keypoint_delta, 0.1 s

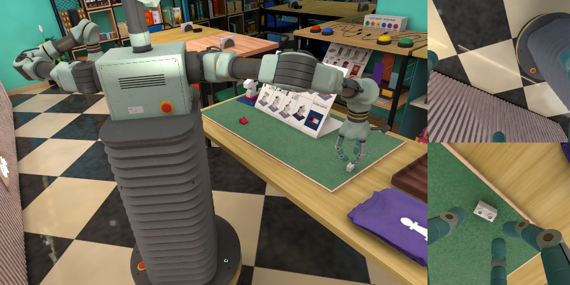R 409 627 846, 0 100 -1, -68 -1 -73, 36, tips 0 -50 147, 12 7 147, -12 7 147. L -554 449 1329, 0 100 0, 100 0 0, 142, tips 0 82 147, 71 -41 147, -71 -41 147. Base. Camera 702, -5 52 85, 100 10 0

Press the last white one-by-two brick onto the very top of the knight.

R500522501500500501499500501t500500500i500500500m500500500 L500500500500500500500500500 B500500500
